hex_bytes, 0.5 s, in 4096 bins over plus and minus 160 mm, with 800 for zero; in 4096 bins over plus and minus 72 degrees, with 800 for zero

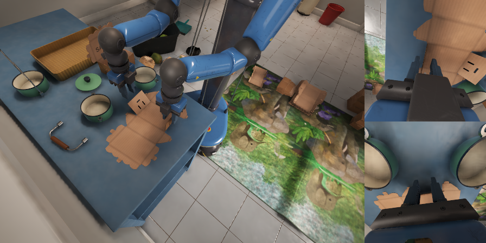R -171 539 465, 6 100 -3, 52 0 86, 30. L 7 535 348, 0 100 -1, -86 0 50, 30. Base. Camera 593, 9 85 53, 99 -10 0

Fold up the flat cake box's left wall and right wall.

800800800800800800AE47FF8069748018007FBAE5800800800
